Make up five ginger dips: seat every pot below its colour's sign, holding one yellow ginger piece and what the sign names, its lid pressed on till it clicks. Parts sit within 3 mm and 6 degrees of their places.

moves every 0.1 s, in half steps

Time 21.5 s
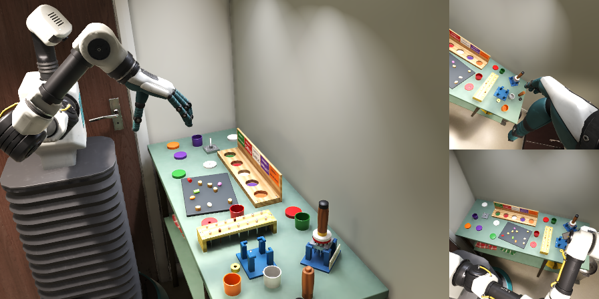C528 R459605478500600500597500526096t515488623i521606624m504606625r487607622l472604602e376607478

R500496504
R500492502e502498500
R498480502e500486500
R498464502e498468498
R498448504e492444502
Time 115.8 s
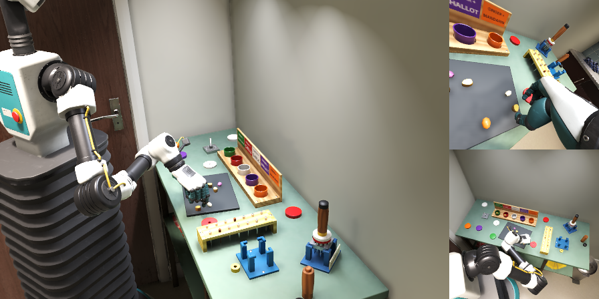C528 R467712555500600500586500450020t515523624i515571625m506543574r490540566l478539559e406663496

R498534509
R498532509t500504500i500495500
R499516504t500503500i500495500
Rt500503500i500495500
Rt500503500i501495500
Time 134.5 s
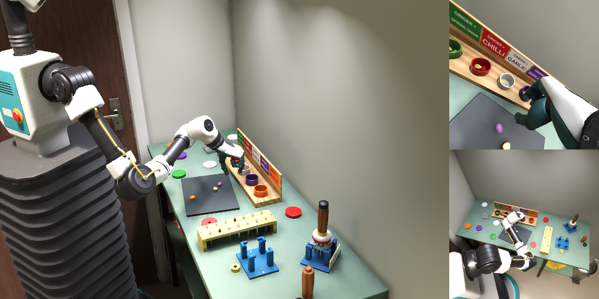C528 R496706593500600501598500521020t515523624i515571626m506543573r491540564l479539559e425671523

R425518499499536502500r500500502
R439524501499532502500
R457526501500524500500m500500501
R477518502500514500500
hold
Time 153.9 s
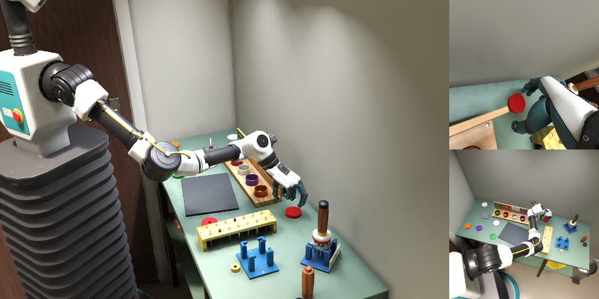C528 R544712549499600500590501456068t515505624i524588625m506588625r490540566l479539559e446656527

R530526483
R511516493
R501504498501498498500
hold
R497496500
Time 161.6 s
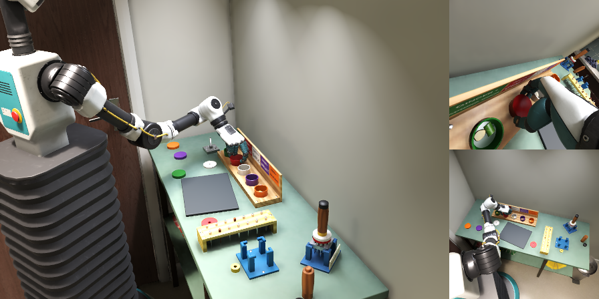C528 R501712631501600500576499436047t515516624i524577625m505578625r490543556l478542551e422664592

R496530499
hold
hold
R496534499
R496540499
hold
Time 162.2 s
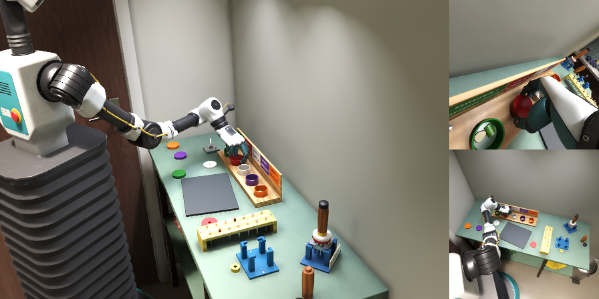C528 R502713630502600500576499436047t514514624i524576625m505577624r490543556l478542551e423664592

R493534499
hold
hold
R493510499t502518497i499492499m500492499
R493488499t501500500i500499500m500499500
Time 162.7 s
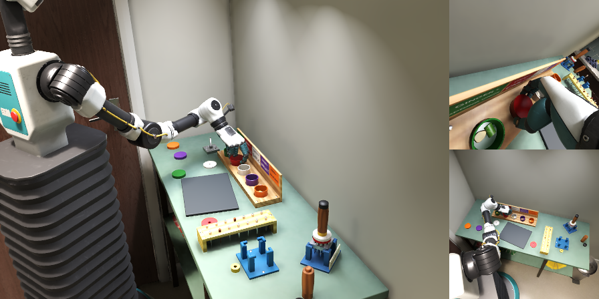C528 R501713630502600500576499436048t515514624i524576625m505577624r490543556l478542551e423664592

R494484500t500498500i500502500m500502500
R496482502t499496500i500504500m500504500
R494478500t500491499i500511500m500511500r500499502l500499501
R494472498t500492500i499511500m501511501r500496504l501498505
R495468493t500496500i499507500m501506501r500499505l500499503
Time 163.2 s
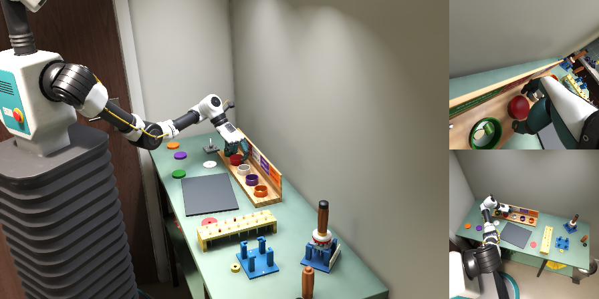C528 R501709631500600500577500436067t515505624i524586625m505587624r490542558l478541553e422665592

R496466486500498500500i500501500r500499503l501499505
R493464465500492500500t500502500r500501504l501499504
R488466440500488500500
R484468420500488500500r499500503l500499502
R482470414500488500500
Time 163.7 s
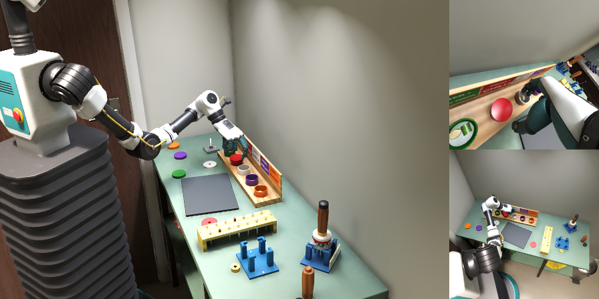C528 R499702620500600500581500441068t514505624i524588625m506588625r490541564l479539558e420671581

R484476426500488500500r500500502l500500501
R489482446500490500500r500500502
R492488472
R495494490r500499501
hold
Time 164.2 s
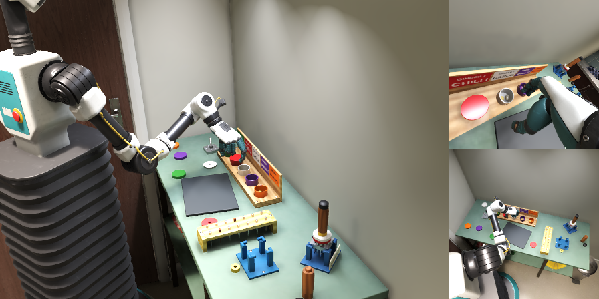C528 R497698608500600500584500446068t514506624i524588625m506588625r490541566l478539559e420676569

hold
hold
B501500501
B504502509
B511506524
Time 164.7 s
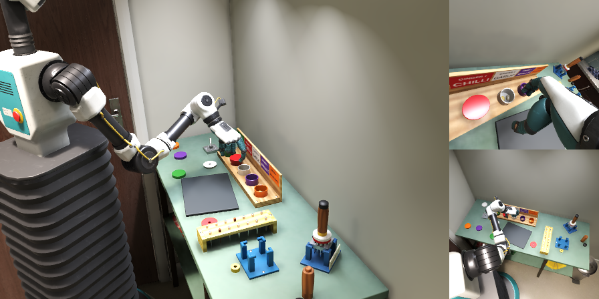C528 R497698609500600500585500447068t514506624i524588625m506588625r490540566l479539559e420676571

B519510542
B526513557
B530516566
B531517569
B530516567
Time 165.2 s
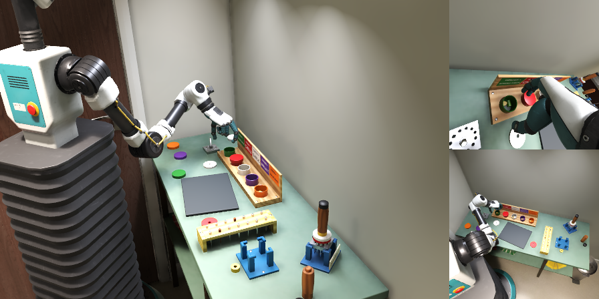C528 R488699653500600500593500464068t514506624i524588625m506588625r490540566l479539559e420676600

B527514560
R499494491500500500500 B521511547
B513507530
B505503513
R499496494
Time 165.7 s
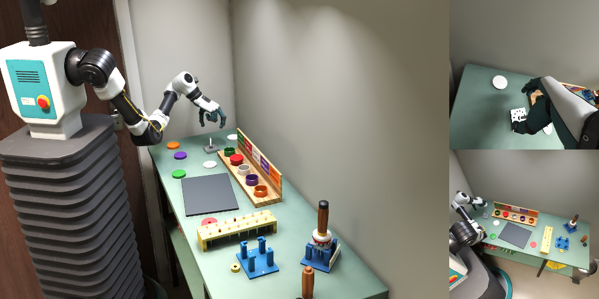C528 R476698683500600499598500478068t514506624i524588625m506588625r490540566l479539559e417676619

hold
hold
hold
hold
hold
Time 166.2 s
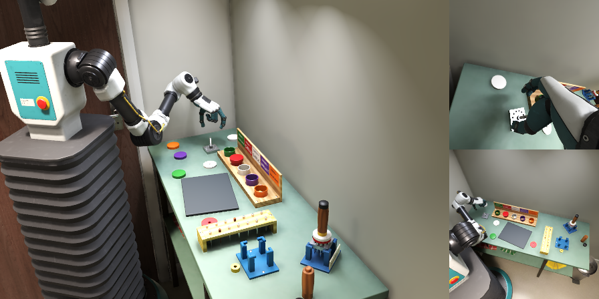C528 R477698682500600500598500478068t514506624i524588625m506588625r490540566l479539559e417676620

hold
hold
R500496496
R513498490
R531502485500498500500
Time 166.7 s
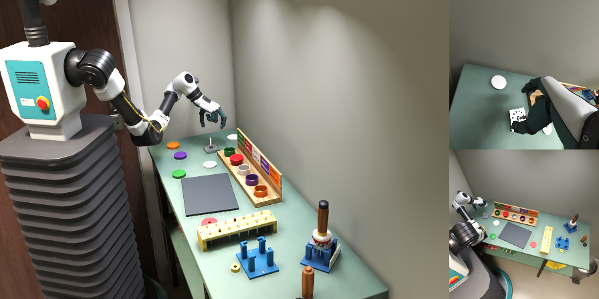C528 R477699682500600500598500478068t514506624i524588625m506588625r490540566l479539559e418676619

R555514487
R570528497500498500500
R575540515500498500500
R568548535502496499500
R551550554
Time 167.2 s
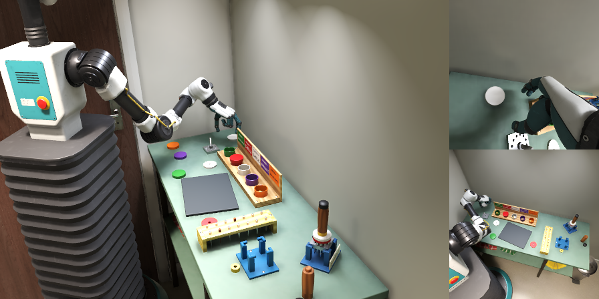C528 R494707683500600500598500481068t514506624i524588625m506588625r490540566l479539559e428671620

R532546565502496499500
R514532561
R502518547
R497506527
R496500509
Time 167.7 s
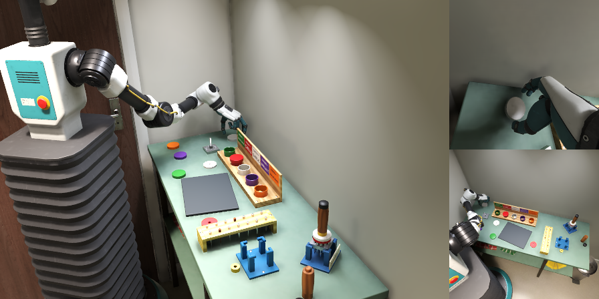C528 R499715696499600500598500482068t514506624i524588625m506588625r490540566l479539559e427663634

hold
hold
hold
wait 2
R497494499
R497494499
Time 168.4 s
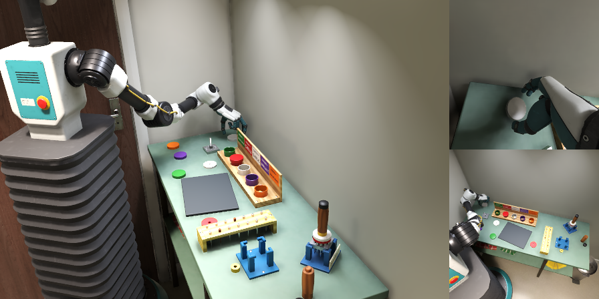C528 R499715696500600500598500482068t514506624i524588625m506588625r490540566l479539559e427663634

hold
hold
R497514499t501506500i500495500m500495500
R497530499
R496530498t500506500i500495500m500495500
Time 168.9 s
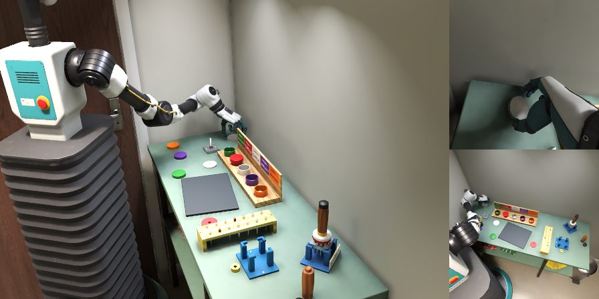C528 R499719697500600500598500482058t515511624i524583625m506584625r490540566l479539559e427663635

R497514499t500505500i500495500m500495500
Rt500505500i500495500m500495500
R497498499i500495500m500495500
R496498498t500499500i499500500m500495500
Rt500507500i499497500m500498500r500500499
Rt501520497i499491499m500493498r500500497l500500498
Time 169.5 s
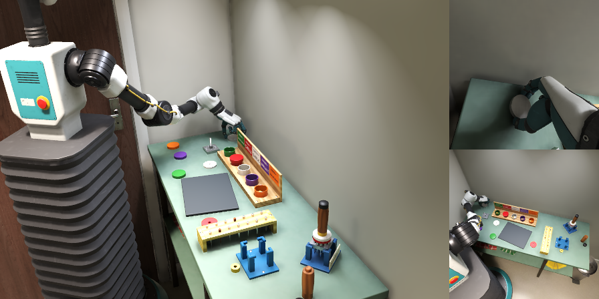C528 R499721697500600500598500482051t515513624i524579625m506579625r490540566l479539559e427663635

Rt502533493i499485498m500488497l501500497
Rt503533492i499484497m500485496r500500497
Rt503533491i498481496m500483495r500500497l501501497
Rr500500497
Rr500500497l500500498
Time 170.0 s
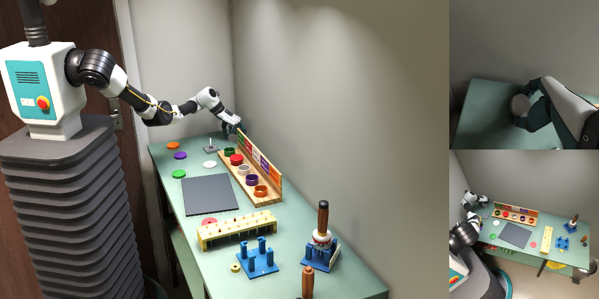C528 R499721697500600500598500482048t515516624i524578625m506578625r490540561l479540555e427663635

Ri498482497r500500497l500500498
R497492499
R496482498r500501497l500501498
R490466490
R478450478499504498500
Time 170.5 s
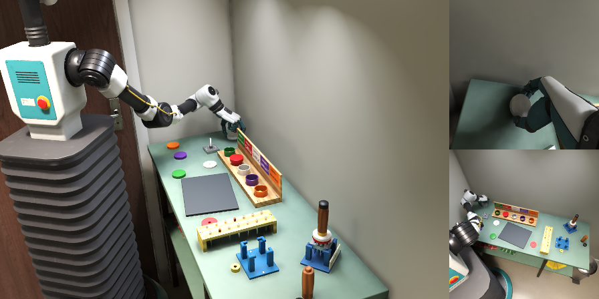C528 R498717696500600500598500482048t515516624i525578625m506578625r490541557l478541552e427664634

R469434462499508498500r500501499l500501499
R468420447500510500500
R476410433498512501500
R492410424498512501500r499502499
R511416422498512501500
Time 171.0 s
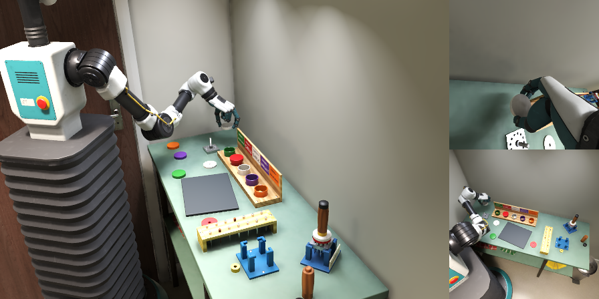C528 R492699683500600500597500474048t515516624i525578625m506578625r490542556l478542551e428671621

R532422422500512500500
R545438433500512500500
R551462453498510501500
R542480472498506501500
R521490488
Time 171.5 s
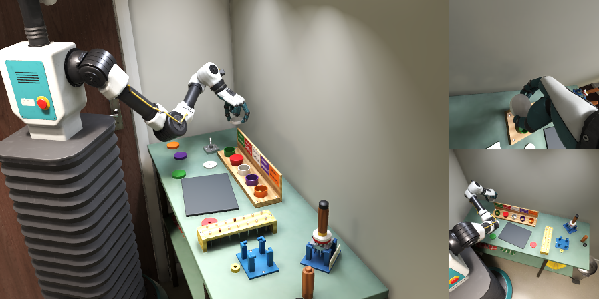C528 R503687668500600500594500466048t515516624i525578625m506578625r490543556l478542551e441667611

hold
hold
hold
B499501499
B495506492
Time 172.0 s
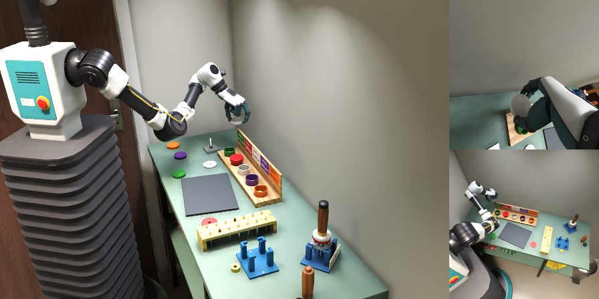C528 R504687668500600500594500465048t515516624i525578625m506578625r490543556l478542551e441666611

B487516480
B478527467
B472534458
B470536456
B473532460
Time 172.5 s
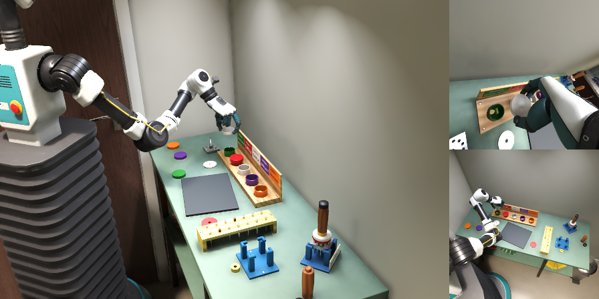C528 R492686639500600500589500454048t515516624i525578625m506578625r490543556l478542551e426667593

B481523471
B491511485
hold
hold
hold
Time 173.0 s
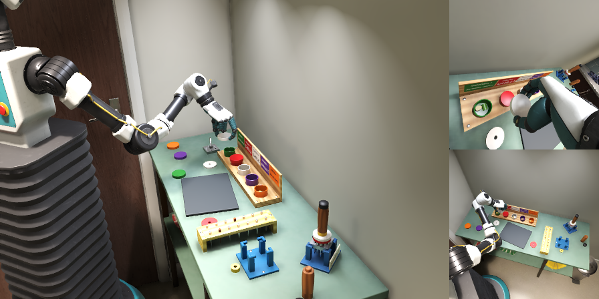C528 R491688632499600500587500450048t515516624i525578625m506578625r490543556l478542551e419666587

hold
hold
hold
hold
hold
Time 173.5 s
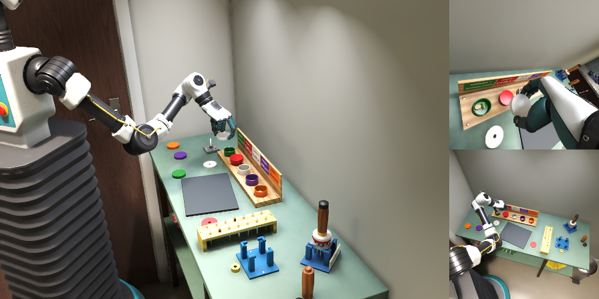C528 R489687632500600500587500450048t515516624i525578625m506578625r490543556l478542551e419666586

hold
hold
R509508485500504500500
R523520468500508500500
R543538445500512500500
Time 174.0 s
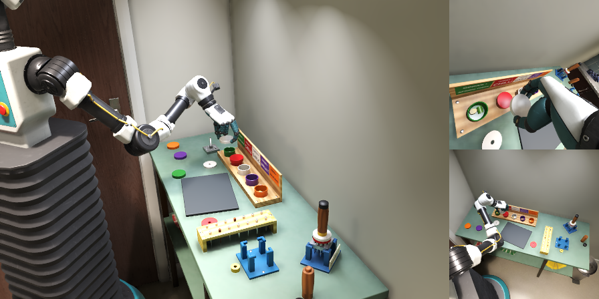C528 R493691628500600500585500447048t515516624i525578625m506578625r490543556l478542551e420666584

R557548433502514499500
R561556427502516499500
R557558430500516500500
R544552446500514500500
R526542466499510498500
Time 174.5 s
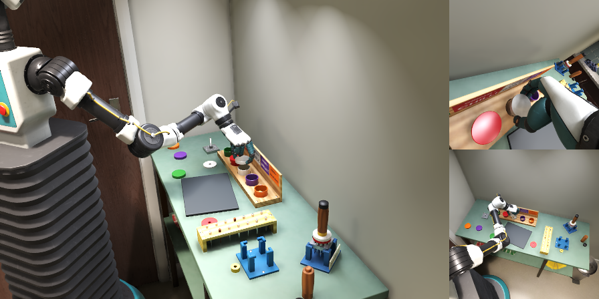C528 R507705612499600500578501437048t515516624i525578625m506578625r490543556l478542551e425662575

R510522484500506497500
R501508494
hold
hold
hold
R496500501
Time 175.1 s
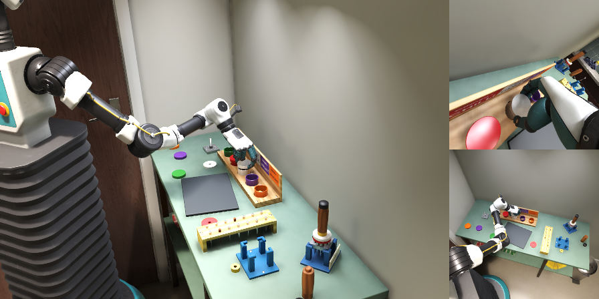C528 R508708611500600500576500436048t515516624i525578625m506578625r490543556l478542551e425662576

R493506501
R493510501
R494512499
R497512500
R497512500
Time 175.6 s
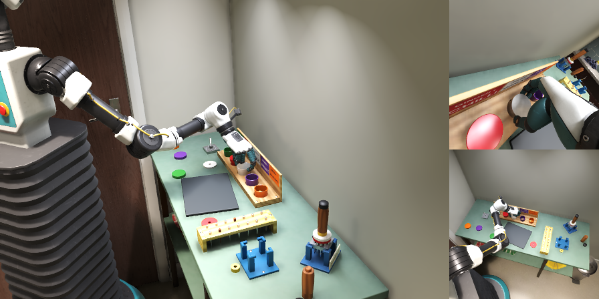C528 R507711611500600500576500436048t515516624i525578625m506578625r490543556l478542551e424663576

Rm500484496
hold
R497498500
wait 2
R497506500
R497516500498500501500
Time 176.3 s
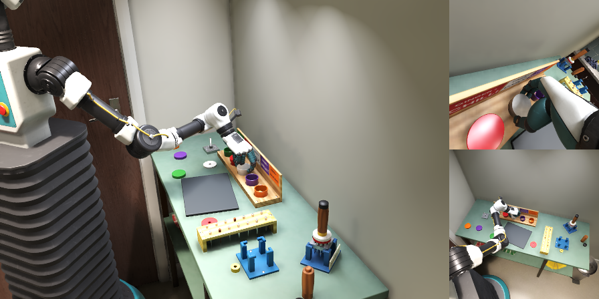C528 R507712611501600500576500436047t515516624i525578625m506578625r490543556l478542551e423663577

R496522498
R496528498
R496536498
R496542498
R494540499
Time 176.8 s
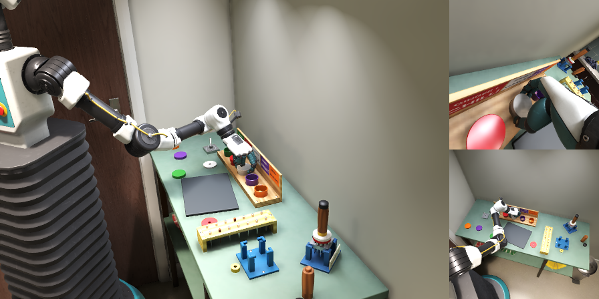C528 R508714611501600500577499436045t515517624i524576625m506576624r490543556l478542551e423664578

hold
hold
hold
R494506499t501515497i499493499m500494498
R494498499t500499500i500499500m500499500
R494496499t500498500i500502500m500502500
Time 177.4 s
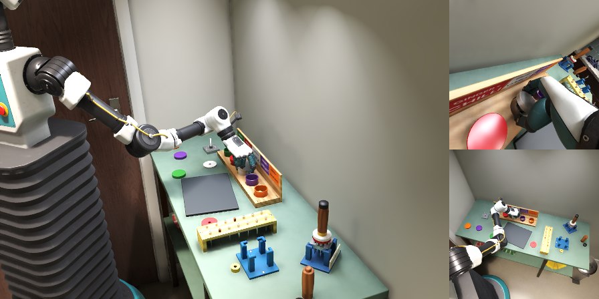C528 R508715611500600500577500436041t515519623i524575625m506575624r490543556l478542551e423664578

R494496499t500496500i500504500m500504500
Rt500490500i500511500m500511500r500499502l500499501
Rt500487501i499514501m500512501r501497503l500500503
Rt500491501i499512500m500508501r500499505l500499504
Rt500497500i499503500r500499503
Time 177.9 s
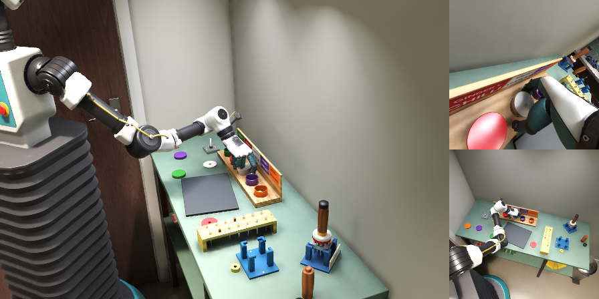C528 R507715611500600500577500436068t515506624i524589625m506587625r490541559l478541554e423664578

Ri500498500r500500502l501498505
Rt500501500r500500502l501498503
Rm501500500r500500502l501499503
Rr500500502
Rr500500502
R500488500r500500502l500500501
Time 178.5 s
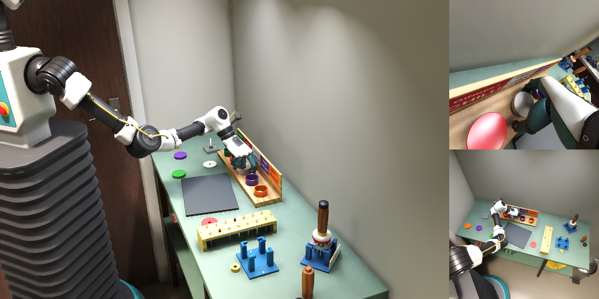C528 R507715611500600499576500436066t515506624i524587625m507587625r490541563l479539559e423664578

R501474502502500499500r500500502
R503460503r500500502
R500458500
R499464498
R497480500
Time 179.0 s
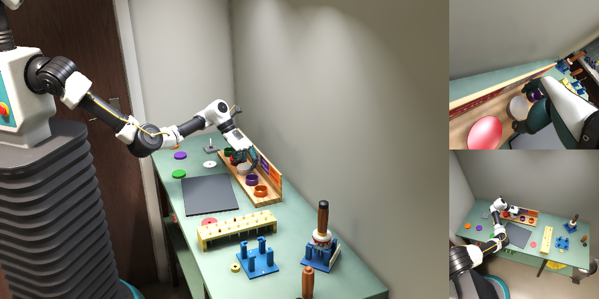C528 R508709611500600500577500436066t515506624i524587625m507587625r490541566l478539560e425662576

hold
hold
hold
Rt500513500i500488500m499488500
hold
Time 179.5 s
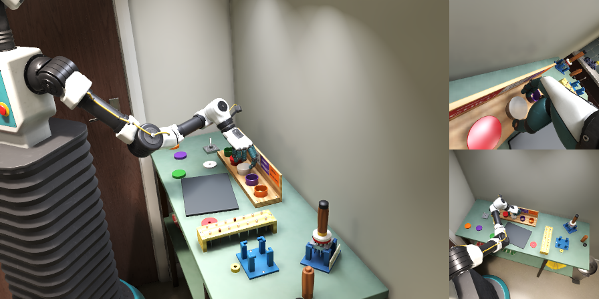C528 R508707611500600500576500436054t515513624i524581626m506581625r490541566l478539560e425662576

Rt500512500i500489500m500488500
Rt500510500i500489500m500489500
Rt500508500i500495500m500495500
Rt500502500i500494500m500495500
Rt500503500m500497500
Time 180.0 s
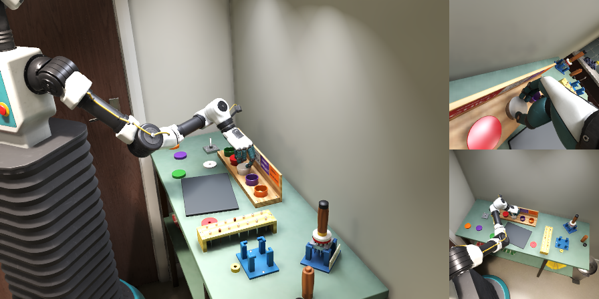C528 R508707611500600500576500436029t515524624i524568626m506569625r490541566l478539560e425662576

Rt501504499i500496499m500496499r500500499l501500499
Rt500502500i500499500m500499500r500499500l501500500
hold
Rr500500501
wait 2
R499502498
R499506498
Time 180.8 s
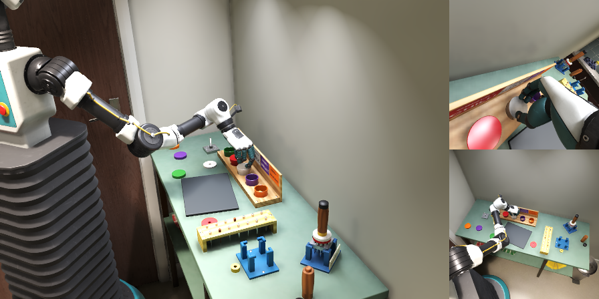C528 R508708611500600500577500436026t515526624i524567626m506567625r490540566l479539560e425662576

R497512500
R497514500
R494520499
R494528499t501501500
hold
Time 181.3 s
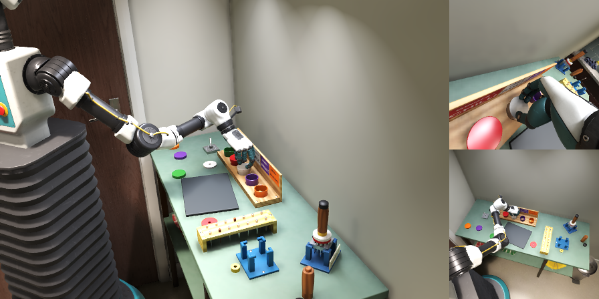C528 R508709611502600501577499436026t514526624i524566625m506567625r490540566l479539560e425662577

R494528499
hold
Rt501502500
Ri500501500
R494530499t502503500
R494536499
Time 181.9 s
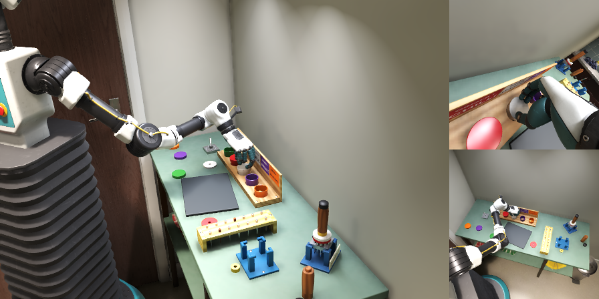C528 R509709611502600501577499436026t514525624i523566625m506566624r490540566l479539560e425662577

R493536501m501502501
R494536499
Rt502502500i500501500
Rt502505499i500498500m500498500r500500499l500500499
R494536499t502509498i500496499m500497499r500500497l500500497
R494532499r500500498l501500498
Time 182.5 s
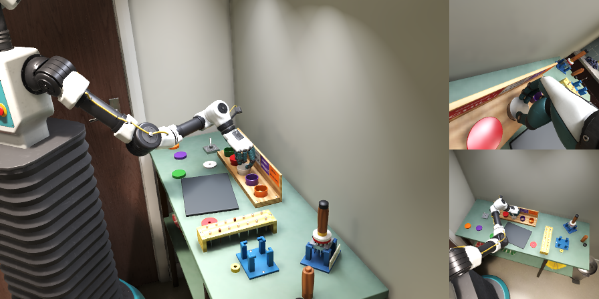C528 R508709611501600501577500436025t513526623i523566625m507565624r490540564l479539558e425662577

R493514501t502503500i500503500m500504500
R493492498497500503500t502489501i500514501m500516501r500500501l500500501
R486476499497496503500t501480501i501519501m500522501r500500502l500500502
R471464503497490500500t500478501i500520501m500518501
R436468511499480498500t500488500i500510500l500500501
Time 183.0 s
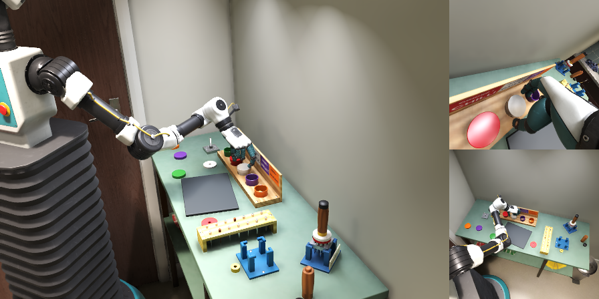C528 R505705612500600500579500439064t515508625i524586626m507586625r490540566l479539559e425662573

R405480513499470498500
R385496514500464500500
R379504516501460502500
R380510518501460502500
R381514519500460503500
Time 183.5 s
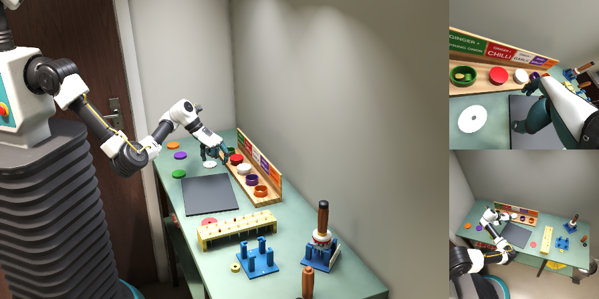C528 R477705615501600500595499467068t515506624i524588626m507588626r490540566l479539560e415668555

R381516519498460501500
R383518518500460500500
R383522518501460502500
R393526518501462502500
R416530514500468500500
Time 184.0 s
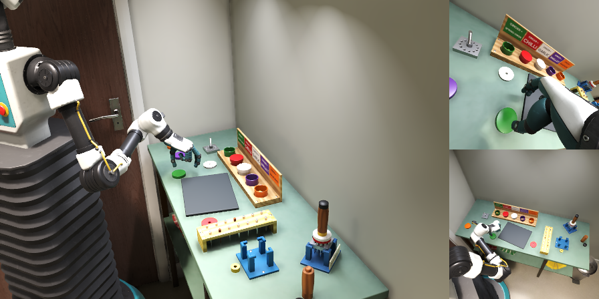C528 R451710619500600500600500498068t515506624i524588626m507588626r490540566l479539560e391678548

R444532510500478500500
R471520506500488500500
R490508503
hold
hold
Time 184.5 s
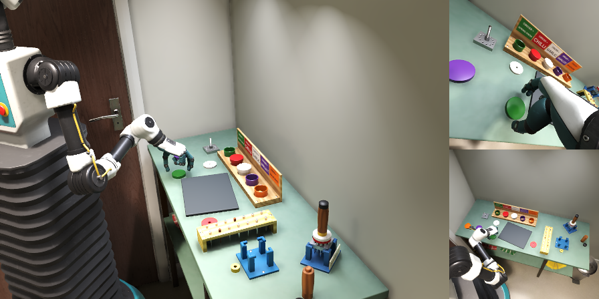C528 R444715620500600500600500509068t515506624i524588626m507588626r490540566l479539560e381680548

hold
hold
R498498504
R498500504
R498500504
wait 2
